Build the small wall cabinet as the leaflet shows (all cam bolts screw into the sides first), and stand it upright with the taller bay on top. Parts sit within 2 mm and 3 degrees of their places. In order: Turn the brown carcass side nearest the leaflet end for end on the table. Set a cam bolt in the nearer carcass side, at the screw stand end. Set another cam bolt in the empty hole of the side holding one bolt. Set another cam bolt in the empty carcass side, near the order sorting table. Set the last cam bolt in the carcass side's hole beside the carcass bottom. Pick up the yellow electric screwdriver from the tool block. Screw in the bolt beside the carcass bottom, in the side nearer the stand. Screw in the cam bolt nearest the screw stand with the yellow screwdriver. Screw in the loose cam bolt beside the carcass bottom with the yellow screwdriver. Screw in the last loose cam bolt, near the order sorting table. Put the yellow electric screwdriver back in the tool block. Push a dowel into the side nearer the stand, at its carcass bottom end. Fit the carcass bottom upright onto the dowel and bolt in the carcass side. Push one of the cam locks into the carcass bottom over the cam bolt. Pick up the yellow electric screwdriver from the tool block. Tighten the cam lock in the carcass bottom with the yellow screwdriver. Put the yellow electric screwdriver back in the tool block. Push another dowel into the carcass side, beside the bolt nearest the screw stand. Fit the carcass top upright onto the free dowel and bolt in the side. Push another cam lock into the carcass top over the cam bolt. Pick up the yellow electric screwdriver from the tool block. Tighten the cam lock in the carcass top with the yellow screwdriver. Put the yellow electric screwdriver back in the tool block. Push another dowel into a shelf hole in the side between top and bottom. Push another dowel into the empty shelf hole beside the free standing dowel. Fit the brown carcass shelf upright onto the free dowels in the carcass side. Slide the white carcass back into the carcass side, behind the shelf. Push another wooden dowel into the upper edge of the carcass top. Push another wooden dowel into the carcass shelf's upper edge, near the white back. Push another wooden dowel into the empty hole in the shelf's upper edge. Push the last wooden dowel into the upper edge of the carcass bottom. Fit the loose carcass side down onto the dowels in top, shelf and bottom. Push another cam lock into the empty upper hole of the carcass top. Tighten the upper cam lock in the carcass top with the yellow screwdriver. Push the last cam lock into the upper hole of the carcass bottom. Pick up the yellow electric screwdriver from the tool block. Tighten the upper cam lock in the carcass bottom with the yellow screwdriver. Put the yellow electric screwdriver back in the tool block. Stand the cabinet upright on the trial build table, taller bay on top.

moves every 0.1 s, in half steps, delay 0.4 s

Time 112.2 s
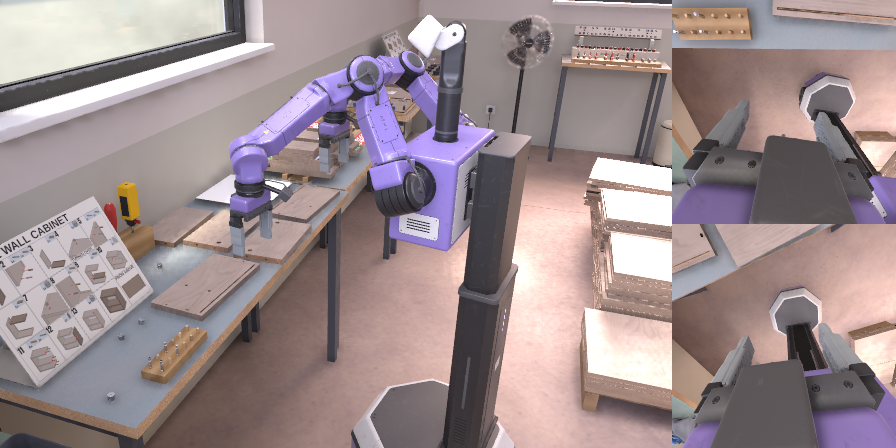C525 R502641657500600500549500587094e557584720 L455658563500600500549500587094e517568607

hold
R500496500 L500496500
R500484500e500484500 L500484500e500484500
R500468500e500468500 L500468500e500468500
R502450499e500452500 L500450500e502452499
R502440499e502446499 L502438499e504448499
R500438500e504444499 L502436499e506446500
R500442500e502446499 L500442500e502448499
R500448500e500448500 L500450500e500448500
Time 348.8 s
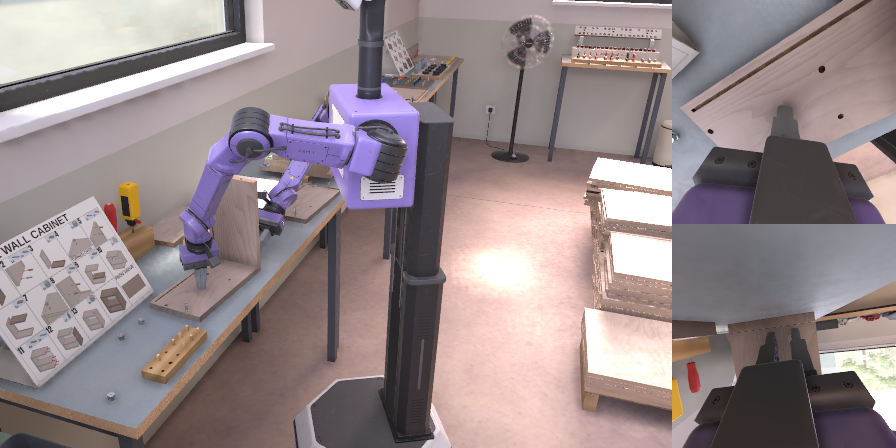C525 R439705651463545419592505461037e494633756 L412709601493599515590500543000e457589561

R478452583506440559500 L530390421
R482472569518438557500 L532380414
R480488555528440554500 L537376411
R470504539537442551500 L536376409
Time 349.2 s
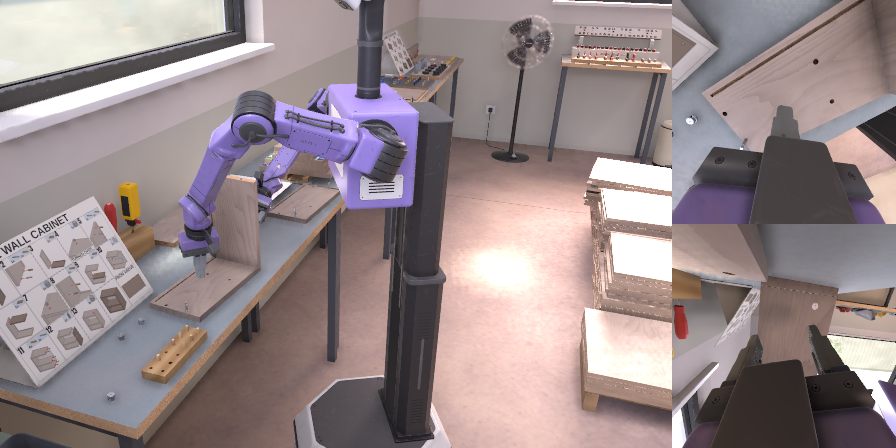C525 R430690668472523407592535481068e491620759 L413697598492599515590501544000e460579557

R458516526547448548500 L536376409
R442524510555456548500 L534376409e609456421
R428526498561462546500 L534376409
R410522482566472544500 L534376409
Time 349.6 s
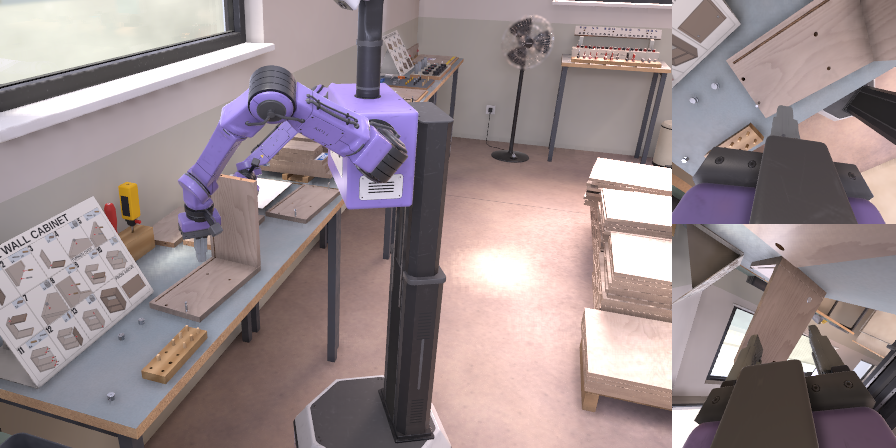C525 R426684681499525403575565516068e488618759 L418677584492598515590501544000e473563543

R395514472571480545500 L536376409
R378500459571492547500 L534382414
R367484452571500547500 L532390421
R360464443571508547500e408508426 L525410433
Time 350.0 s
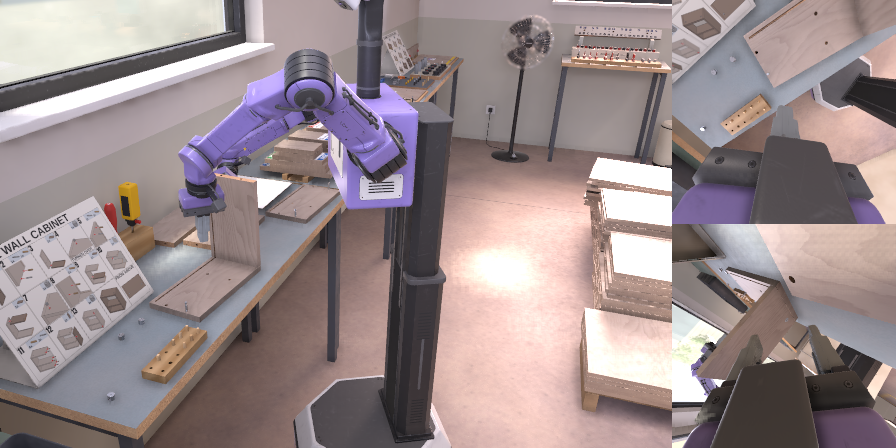C525 R415688684514559421540570559068e478623754 L425652566491598515590501544000e497553527

R359446440569514547500 L519430448
R364426436565520547500 L513460467
R373412435559522546500e405476392 L505482484
R386402439554524544500e417468390
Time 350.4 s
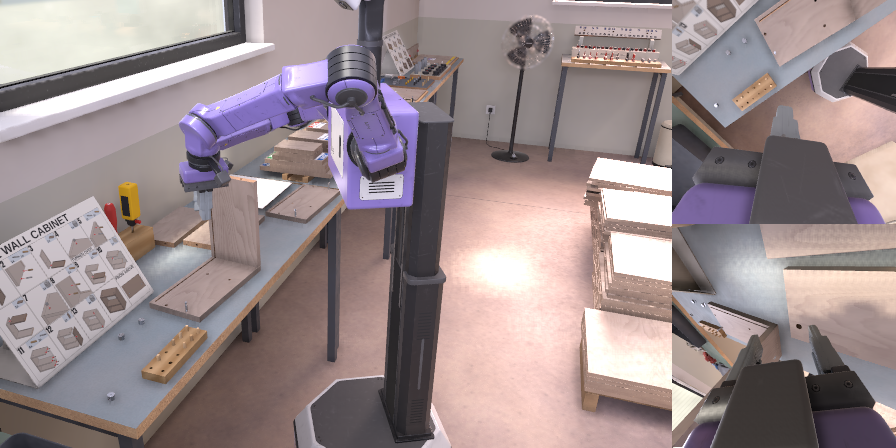C525 R397688678501586448522550584068e468625747 L430634554491598515590501544000e510551522

R402402443547524542500e430466390
R424412453536522535500e447466406
R449428464527518527500e464472425
R473456479516510516500
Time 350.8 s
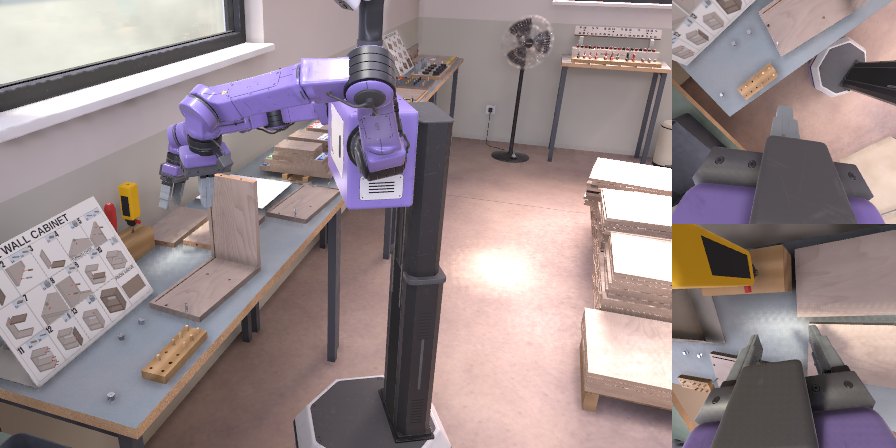C525 R373677667473595486521520596068e451623731 L433625547492599515590501544000e517551520

L501498502
R497498499 L501498502
hold
R502502499500500500500
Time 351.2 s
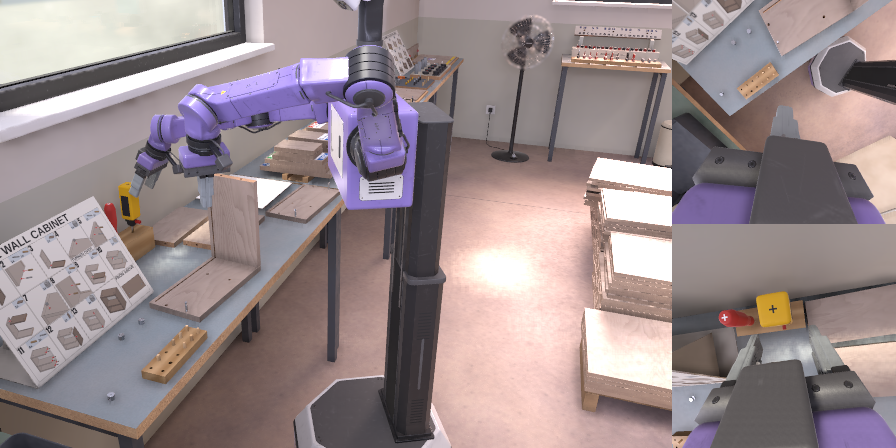C525 R358661659453587513531502595068e441617714 L433625546492599515590500544000e517551520

hold
hold
hold
hold
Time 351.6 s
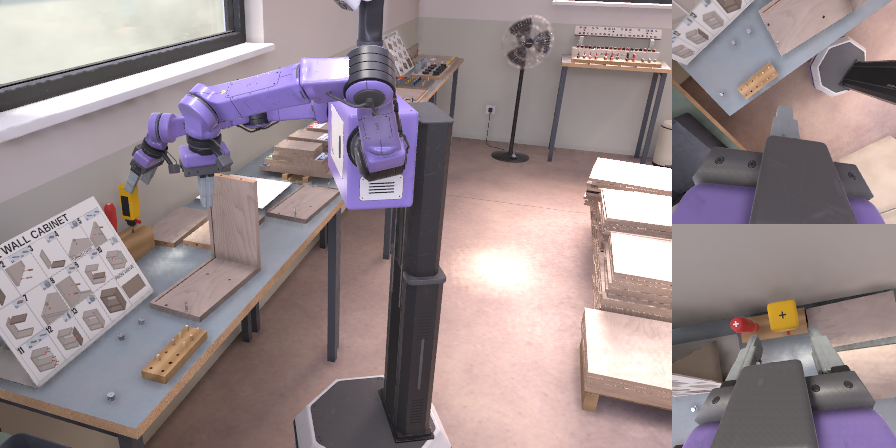C525 R357659658450585517533500595068e440616711 L433625547492599515590500544000e517551520

hold
R504500501
R506500500
hold
hold
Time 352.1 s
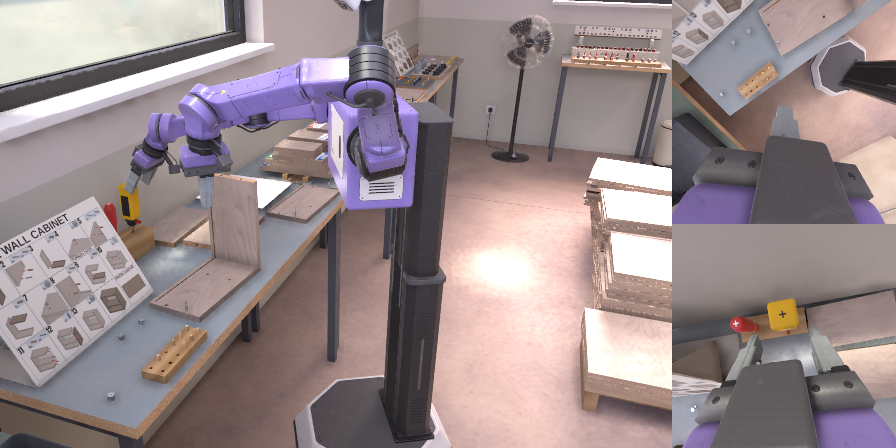C525 R357659657450585517533500595068e440616711 L433625547492599515590500544000e517551520

hold
R485524507500502500491
R470548512499504503500
R459566517499506503500
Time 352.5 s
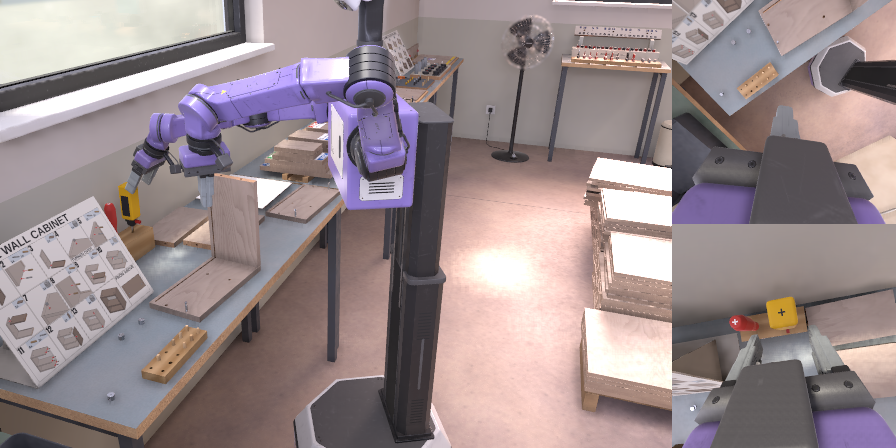C525 R358659657450585517533500595068e440616712 L433625547492599515590500544000e517551520

R459568517499506503500e499526475
R463560516
R470552512
R474542510
R479538507501500502500
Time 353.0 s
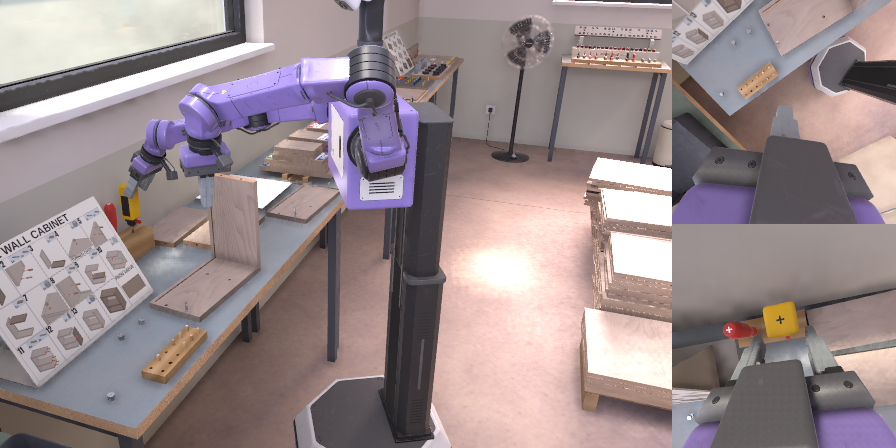C525 R354665659450585518535501594059e439618710 L433625547492599515590500544000e517551520

R485526507
hold
R498502501
R500498500500500500460
